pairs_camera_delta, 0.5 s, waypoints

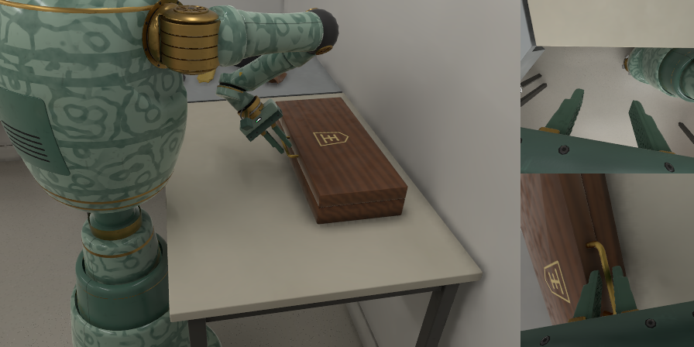R 64 -74 1288, 64 69 33, -76 60 24, 16. L -356 -300 1387, -1 82 57, -4 57 -82, 60. Base. Camera 1537, 1 -83 -56

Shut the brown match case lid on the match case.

R: position x=-6 y=-6 z=-4 rotation rx=+0.1 ry=+0.0 rz=+0.2 grip=+7 | L: position x=+0 y=+0 z=+0 | base forward=+0 left=+0 turn_left=+0.0
